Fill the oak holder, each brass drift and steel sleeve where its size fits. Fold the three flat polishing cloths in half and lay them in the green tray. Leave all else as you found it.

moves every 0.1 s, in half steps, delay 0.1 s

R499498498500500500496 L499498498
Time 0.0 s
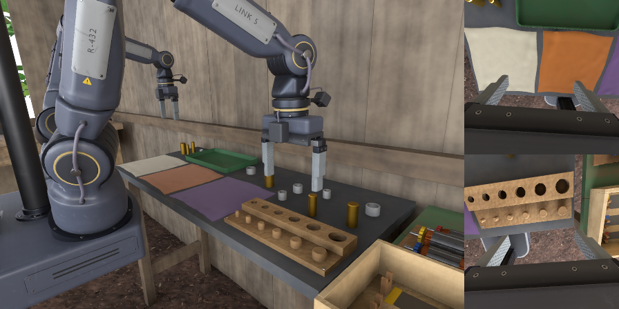C515 R527551376500600500562500422110e464452351 L432535536500600500562500421110e374454489

R505502503
R518508509500500500489
R533516517
R543520524500500500480
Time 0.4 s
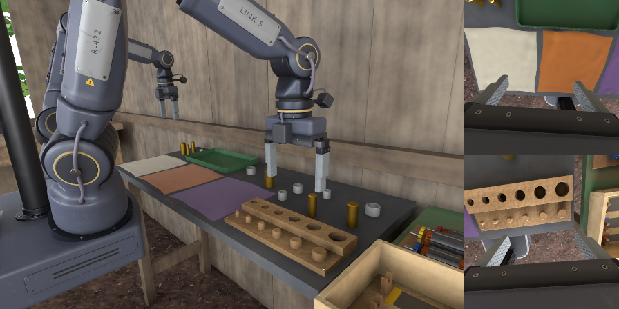C515 R531553378500600500562500422099e468453353 L432535536500600500562500421110e374454489

R553524529 L497500500
R561528532500500500491
R562530534
R562530534502500499491
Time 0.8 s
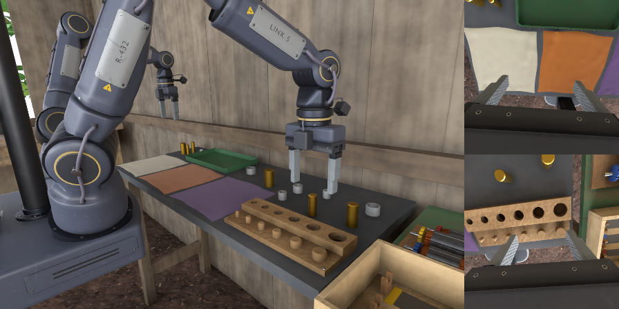C515 R543559384499600500562500421081e481460359 L432535536500600500562500421110e374454489

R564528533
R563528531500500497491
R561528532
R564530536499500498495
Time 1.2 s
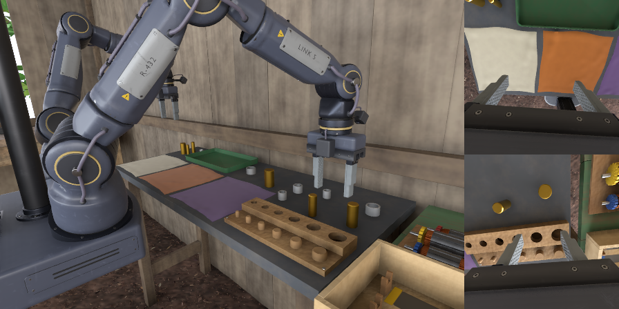C515 R556565392500600500562500421063e492469365 L432535536500600500562500421110e374454489

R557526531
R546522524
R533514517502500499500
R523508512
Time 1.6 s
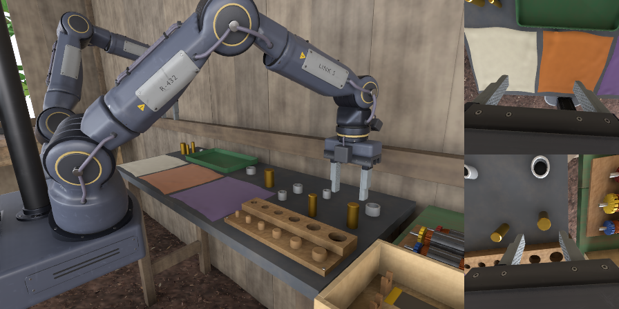C515 R566570397500600500562500421058e500479371 L432535536500600500562500421110e374454489

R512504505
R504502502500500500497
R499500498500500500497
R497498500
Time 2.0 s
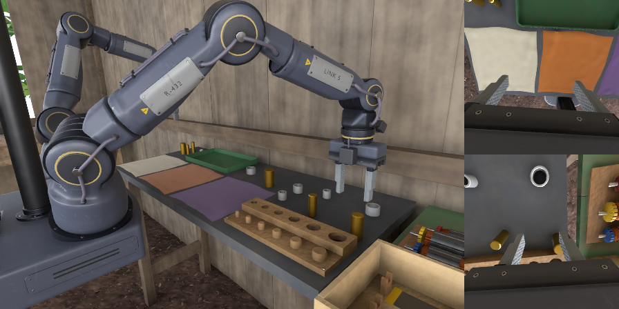C515 R568571398499600500562500421058e501481372 L432535536500600500562500421110e374454489

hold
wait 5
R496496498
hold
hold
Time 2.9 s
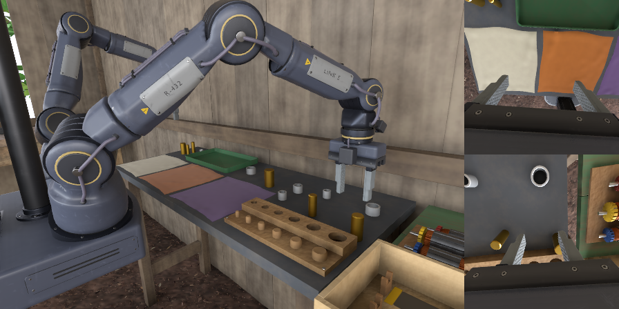C515 R568570398500600500562500421055e501480372 L432535536500600500562500421110e374454489

hold
R497500490
R495500478
R492500465
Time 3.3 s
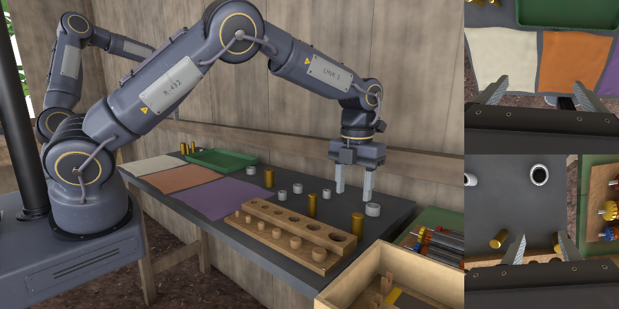C515 R567570396500600500562500421055e500480371 L432535536500600500562500421110e374454489

R490502456
R489506449
R489514449500500500497
R492530462500500500497
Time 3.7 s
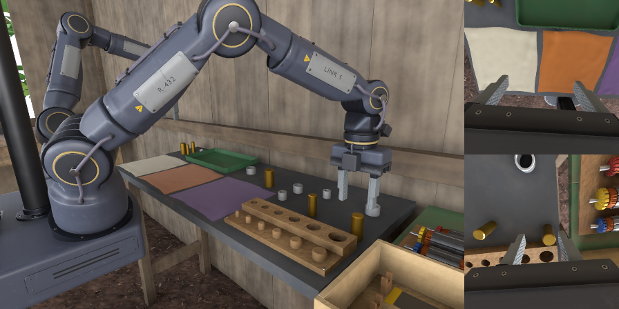C515 R566572387500600500562500421055e499478366 L432535536500600500562500421110e374454489

R493542480500500500496
R496542493
R497534497
R497524500
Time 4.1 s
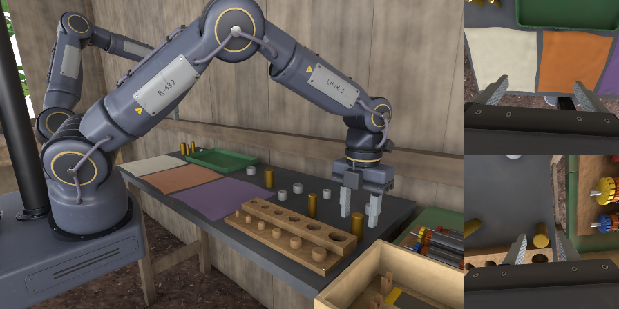C515 R565581384499600500562500421051e501481365 L432535536500600500562500421110e374454489

R497516500
hold
hold
hold
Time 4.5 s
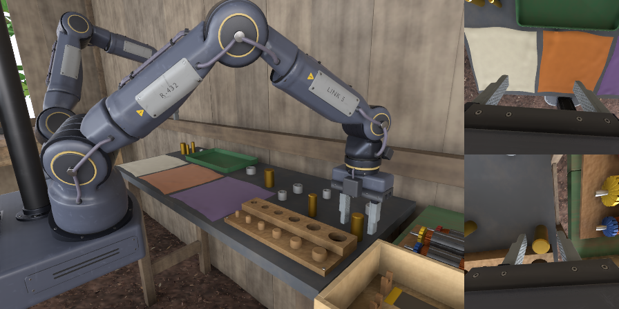C515 R565583384499600500562500421051e502482365 L432535536500600500562500421110e374454489

R499498498500500500495
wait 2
R498498501
R498498501502500499495
hold
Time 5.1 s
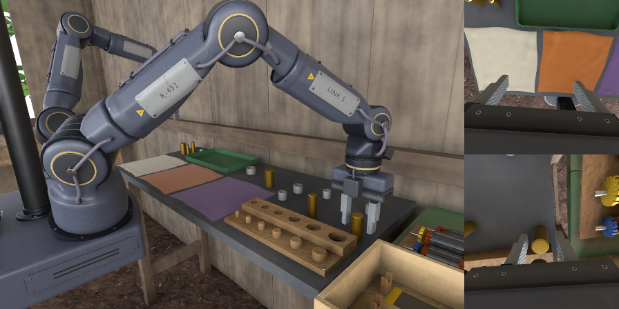C515 R565583384499600500562500421041e502482365 L432535536500600500562500421110e374454489

R497498500500500500495
R497498500
R499498498499500498495
R499498498
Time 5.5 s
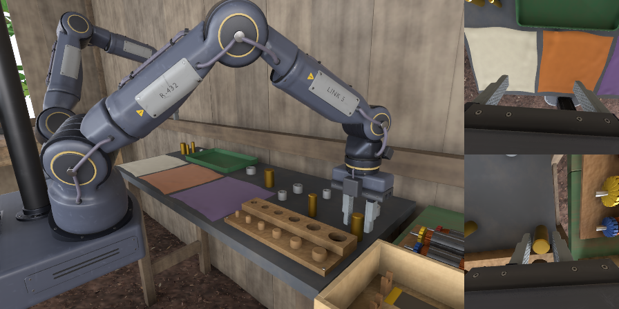C515 R565583384500600500562500421031e502482365 L432535536500600500562500421110e374454489

R497498500500500500495
hold
R499498498500500500495
hold
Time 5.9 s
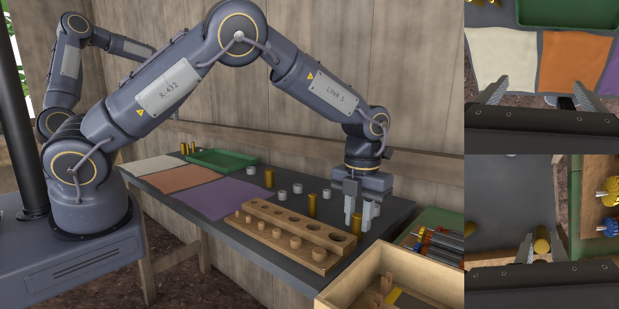C515 R565583384500600500562500421026e502482365 L432535536500600500562500421110e374454489

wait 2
R499486498
R499472498
R498454501
R497442503
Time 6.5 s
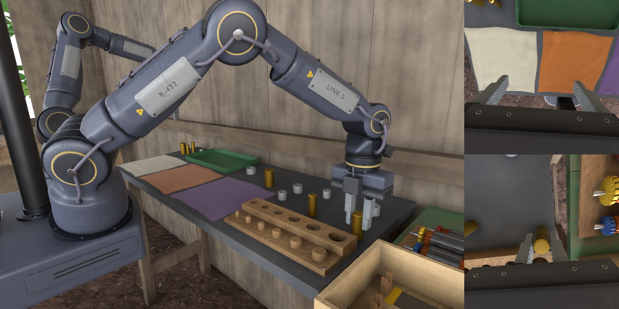C515 R565580384500600500562500421026e500480365 L432535536500600500562500421110e374454489

R484442506
R469450513
R451468520
R441486523
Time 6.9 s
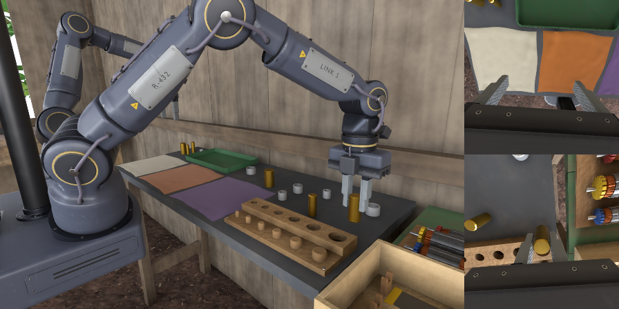C515 R561569386500600500562500421026e494472364 L432535536500600500562500421110e374454489

R437496524
R435498525
R435496525
R437496524
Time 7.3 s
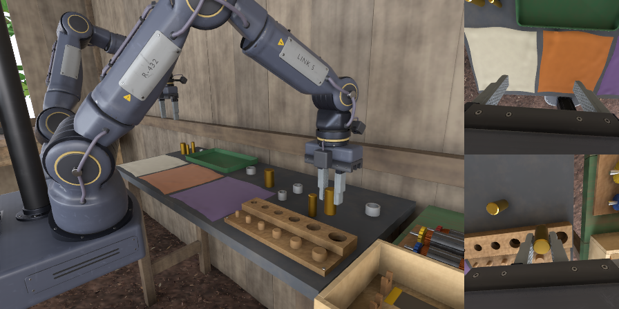C515 R548569391500600500562500421026e488465364 L432535536500600500562500421110e374454489

R435498523
R437500524
R453510518
R468520511
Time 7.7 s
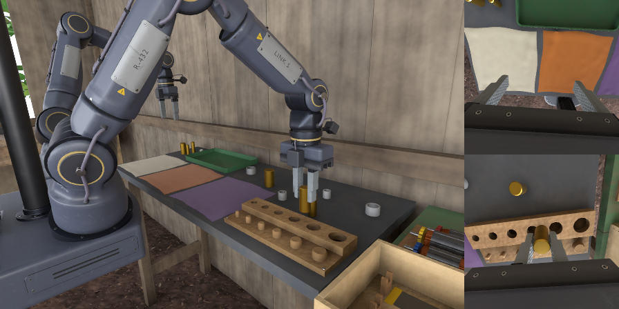C515 R536569396500600500562500421026e483461365 L432535536500600500562500421110e374454489

R484522506
R493516501
hold
R499500498
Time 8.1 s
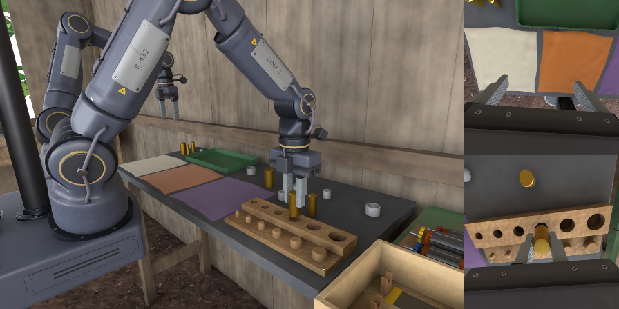C515 R533574397500600500562500421026e484462365 L432535536500600500562500421110e374454489

hold
hold
R500498500
R500502500
R500504500
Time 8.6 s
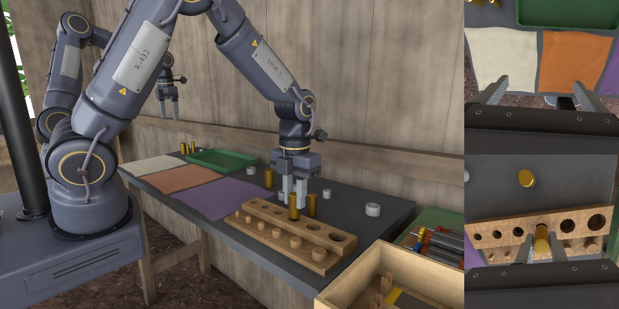C515 R533574397500600500562500421026e485462366 L432535536500600500562500421110e374454489

R499506498
R499508498
R499508498
R499508498
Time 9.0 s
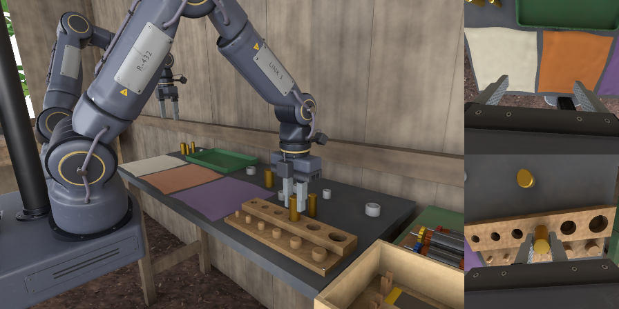C515 R533576397500600500562500421026e486463366 L432535536500600500562500421110e374454489

R499508498
R499508498
R499508498
R499508498
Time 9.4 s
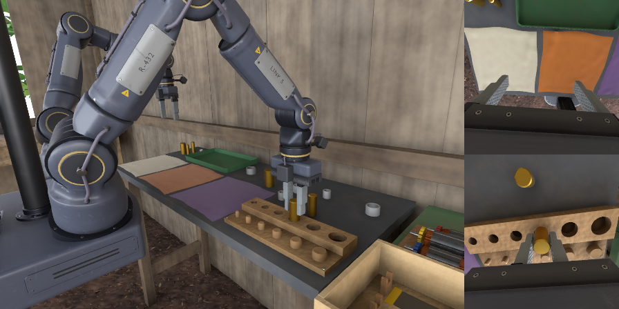C515 R533579397500600500562500421026e487464367 L432535536500600500562500421110e374454489

R499506498
hold
R499500498
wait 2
R499500498500500500518
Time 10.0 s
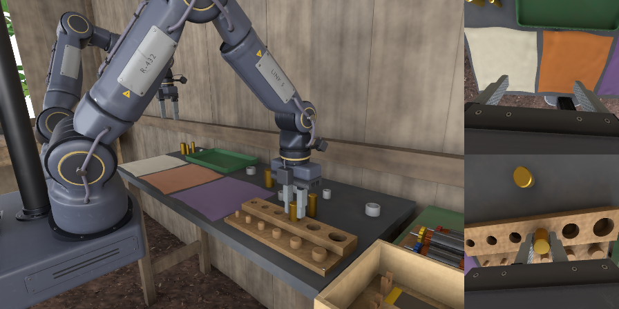C515 R533580397500600500562500421026e487465367 L432535536500600500562500421110e374454489

hold
hold
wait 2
L499498498
hold
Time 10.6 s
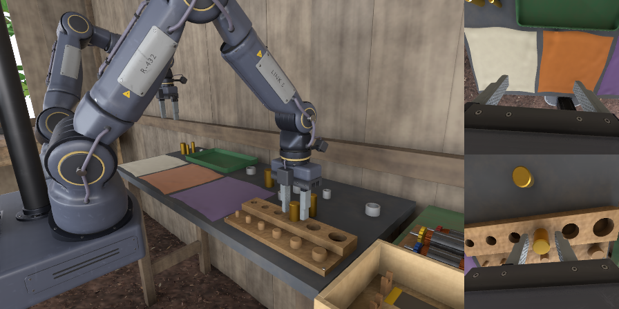C515 R533580397500600500562500421044e488465367 L432535536500600500562500421110e374454489

hold
R498484501
R498468501
R504450505
R512446514
R528460531
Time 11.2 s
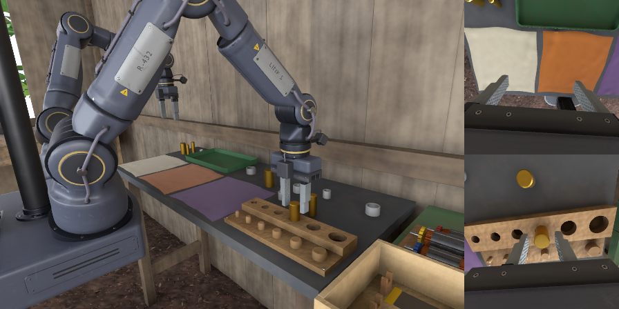C515 R534573398500600500562500421044e484462366 L432535536500600500562500421110e374454489

R543482548
R552498556
R552504556
R542510543
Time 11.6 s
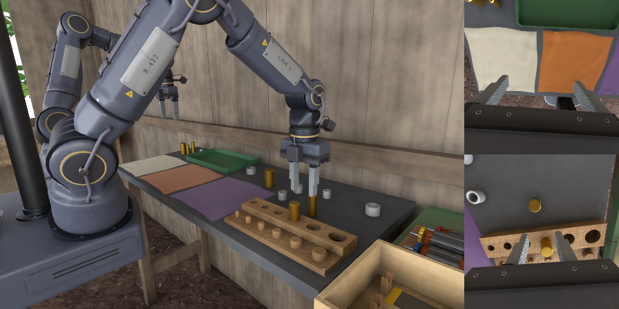C515 R544570409499600500562500421044e490467373 L432535536500600500562500421110e374454489

R531514534
R518518519
R506516508
R500510500
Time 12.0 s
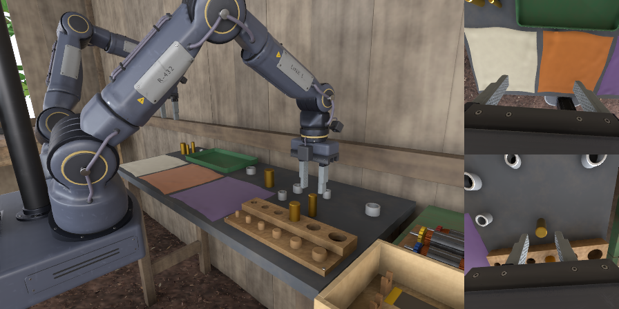C515 R549573414499600500562500422044e494472377 L432535536500600500562500421110e374454489

hold
hold
hold
R499504498
R499512498
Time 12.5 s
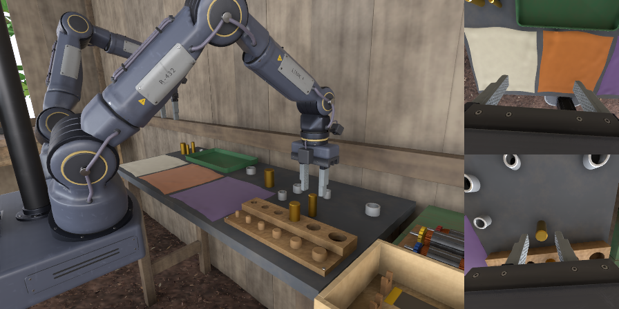C515 R549574414500600500562500421044e494472377 L432535536500600500562500421110e374454489

R499522498e512514498
R497526500
R497524500
R499520498
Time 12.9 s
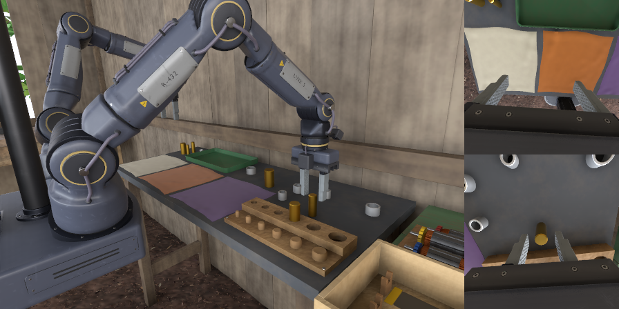C515 R549579414500600500562500421044e496475377 L432535536500600500562500421110e374454489

R499514498
R499508498
R497504500
R499500498
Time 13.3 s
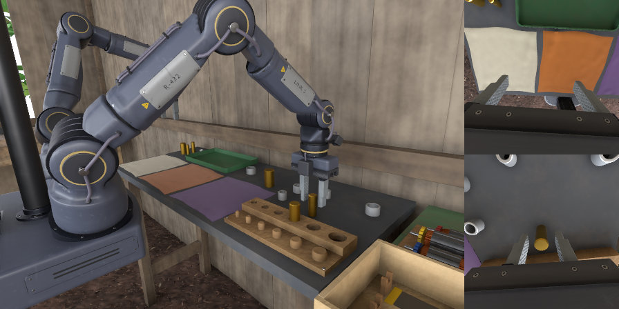C515 R549582414500600500562500421044e497476378 L432535536500600500562500421110e374454489

hold
hold
R499498498500500500495
hold
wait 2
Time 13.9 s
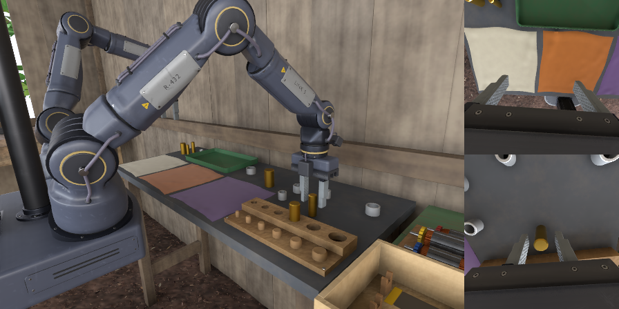C515 R549582414500600500562500421043e497476378 L432535536500600500562500421110e374454489

R497498500500500500495
hold
R498498501500500500495
hold
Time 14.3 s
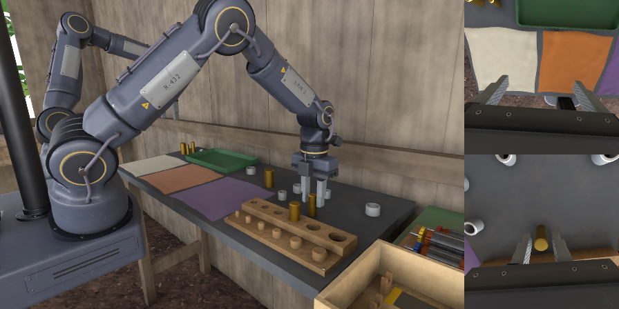C515 R549582414500600500562500421029e497476378 L432535536500600500562500421110e374454489

R499498498502500499495
hold
R499498498500500500495
hold
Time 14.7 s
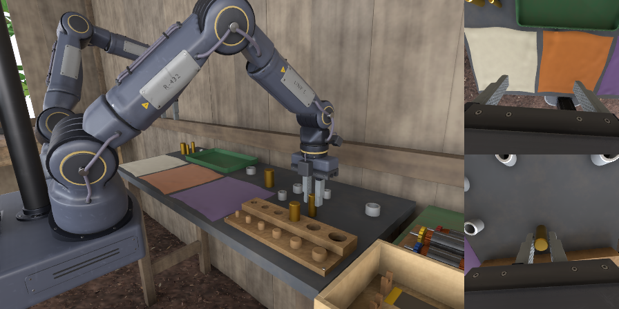C515 R549582414500600500562500421022e497476378 L432535536500600500562500421110e374454489

R500500500500500500495
hold
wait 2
R499486498
R499472498
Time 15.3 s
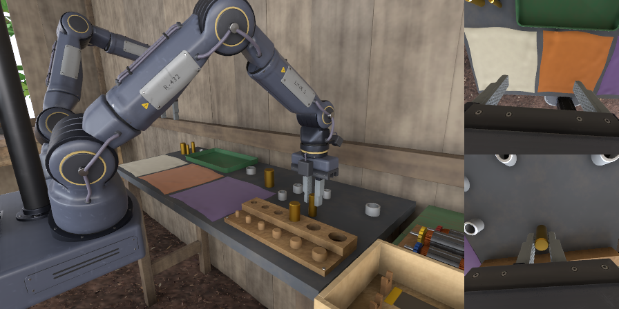C515 R549582414499600500562500421022e497476378 L432535536500600500562500421110e374454489

R497452500
R497440500
R499428498
R495428497
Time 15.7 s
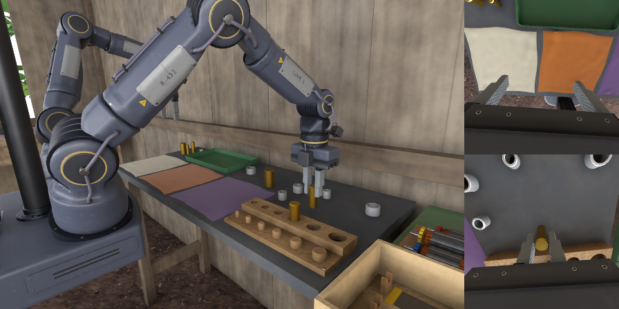C515 R549572414500600500562500421022e493471375 L432535536500600500562500421110e374454489

R476442494
R456458488
R439478480
R432490478
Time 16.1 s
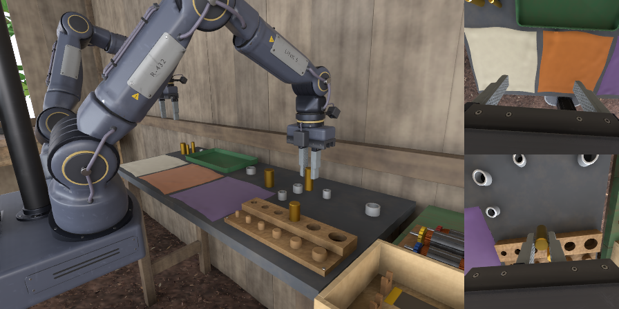C515 R543561412500600500562500421022e486463371 L432535536500600500562500421110e374454489

R430496478
R432502478
R441518482
R457536486
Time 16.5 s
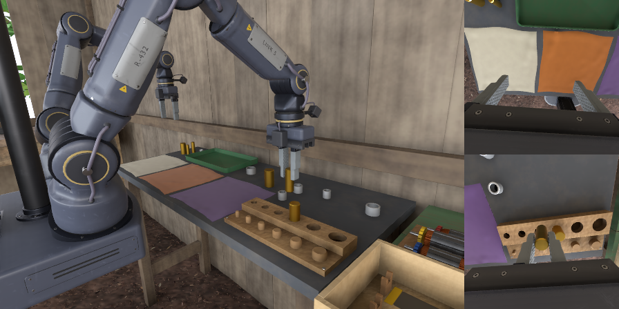C515 R529562407500600500562500421022e479458367 L432535536500600500562500421110e374454489

R476544494
R490544498
R497532500
R500520497
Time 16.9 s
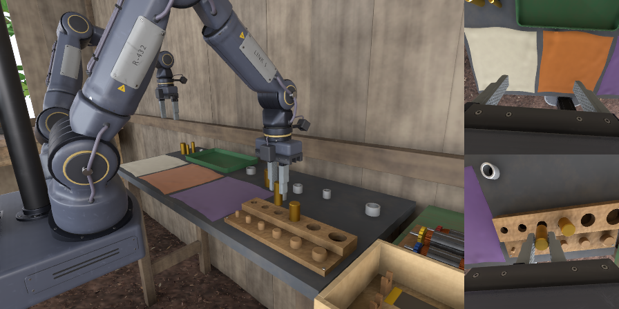C515 R525571406500600500562500421022e481460368 L432535536500600500562500421110e374454489

hold
R499500498
hold
hold
R499500498
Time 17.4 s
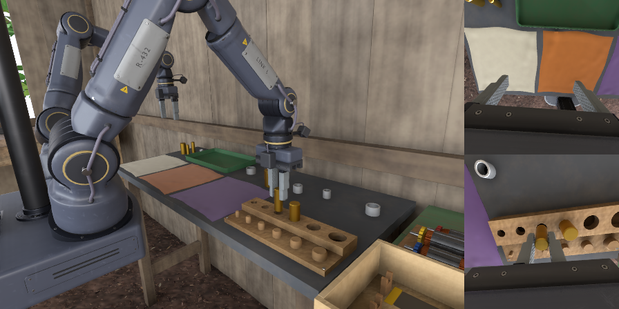C515 R525573406500600500562500421022e482460369 L432535536500600500562500421110e374454489

R499502498
R499504498
R497506500
R497508500
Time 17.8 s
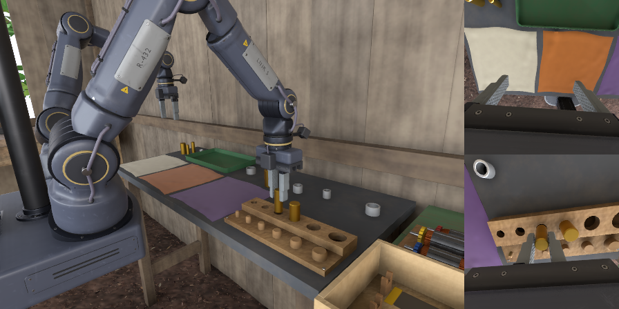C515 R525574406500600500562500421022e483461369 L432535536500600500562500421110e374454489

R499510498
R499510498
R499510498
R497508500
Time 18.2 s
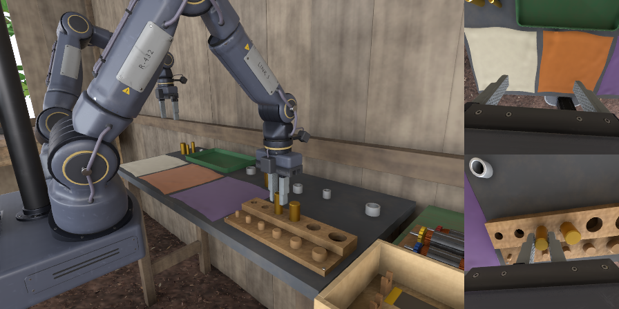C515 R525576406500600500562500421022e484462370 L432535536500600500562500421110e374454489

R499508498
R499506498
R499506498
hold
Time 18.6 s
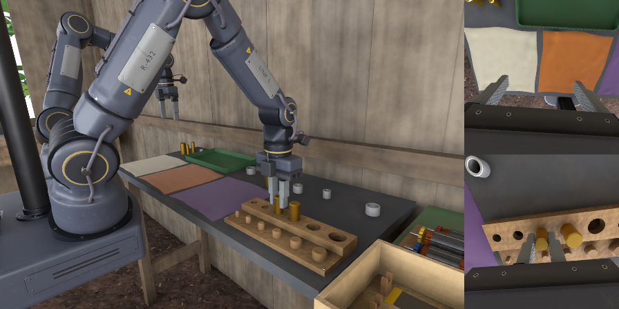C515 R525578406500600500562500421022e485462370 L432535536500600500562500421110e374454489

R497502500
hold
hold
R497500500500500500511
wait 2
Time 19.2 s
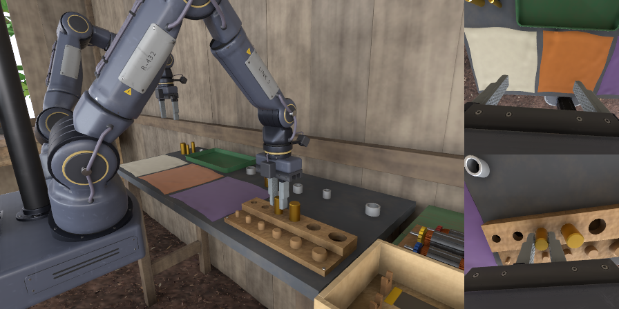C515 R525579406500600500562500421027e485463371 L432535536500600500562500421110e374454489

hold
hold
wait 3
R499482498
R500464500
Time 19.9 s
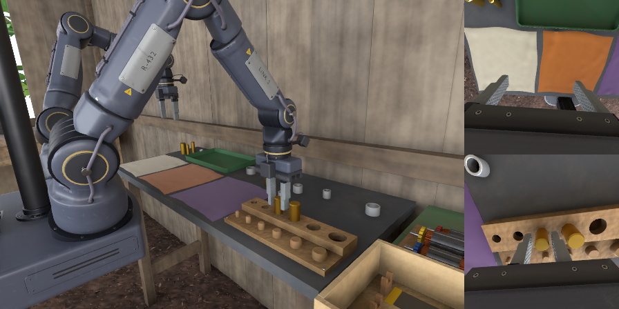C515 R525579406500600500562500421033e484462370 L432535536500600500562500421110e374454489

R501444507
R500438518500500500503
R500452547
R502480574500500500507
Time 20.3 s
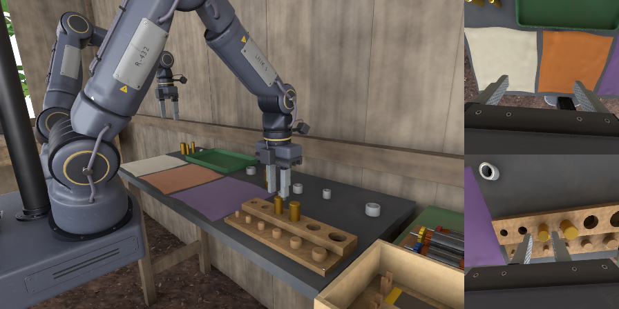C515 R525568409500600500562500421034e480459369 L432535536500600500562500421110e374454489

R503496591
R503500591500500500505
R502500590
R502502590500500500505
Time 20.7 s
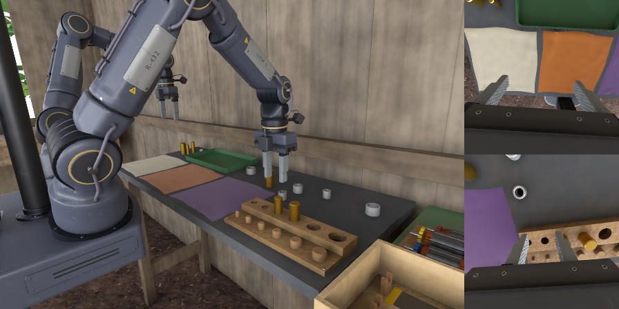C515 R526567427500600500562500421045e484463381 L432535536500600500562500421110e374454489

R503502591
R503500591502500499505
R502500590
R503500591
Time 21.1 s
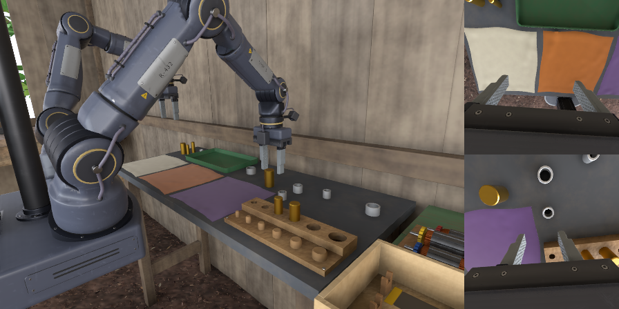C515 R527567447500600500562500421055e487469394 L432535536500600500562500421110e374454489

R503502591
R502504587
R501514567
R502522546
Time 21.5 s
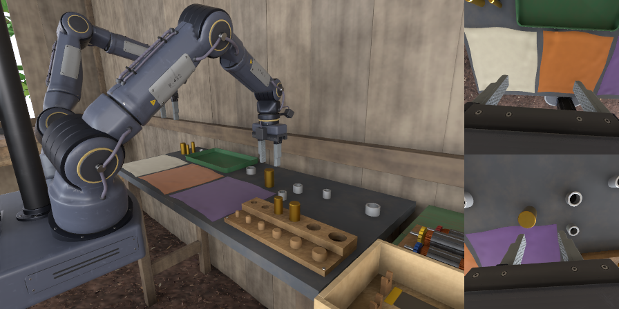C515 R527568465500600500562500421055e488478406 L432535536500600500562500421110e374454489

R501526523
R501522507
R499514498
R500504497500500500500
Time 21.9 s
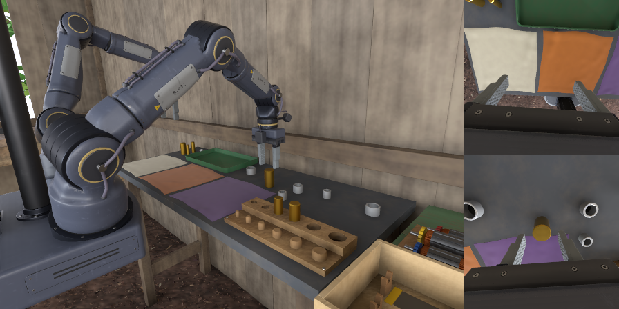C515 R527573470500600500562500421055e489481410 L432535536500600500562500421110e373454489

hold
hold
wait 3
R499498496
hold
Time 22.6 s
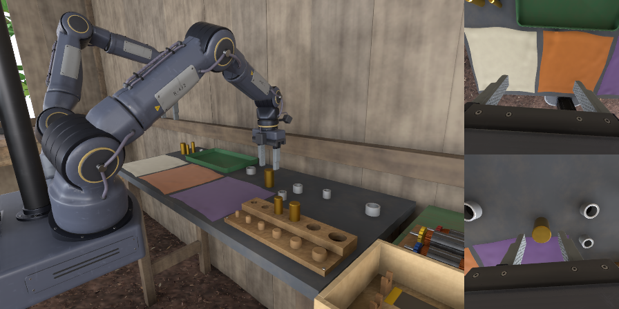C515 R527574470500600500562500421055e489481410 L432535536500600500562500421110e374454489

hold
hold
R500504500
R500510500
R499516498
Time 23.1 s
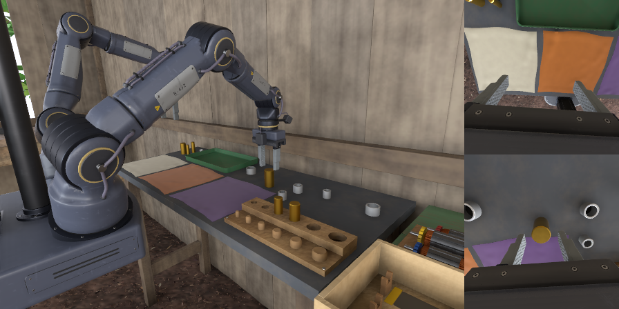C515 R528575470500600500562500421055e489482410 L432535536500600500562500421110e374454489

R499520498
R499524498
R500524500
R499522498
